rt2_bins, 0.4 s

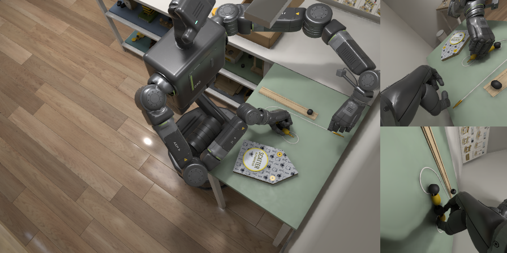R 429 91 15, 61 -3 -79, 6 100 0, 8, tips 15 29 124, 16 62 126, 7 44 67, -10 42 60, -22 40 54. L 582 183 105, 0 0 -100, 6 100 0, 6, tips 18 -32 107, 18 -62 108, 6 -43 74, -10 -40 66, -21 -39 59. Base. Camera 674 -471 1283, -40 23 -89, 73 66 -16

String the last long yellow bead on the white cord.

0 128 128 136 128 128 128 255 128 128 128 128 128 128 128 128 128 128 128 128 128 128 128 106 101 114 129 141 126 234 128 128 128 128 127 128 128 128 128 128 128 128 128 128 128 128 128 128
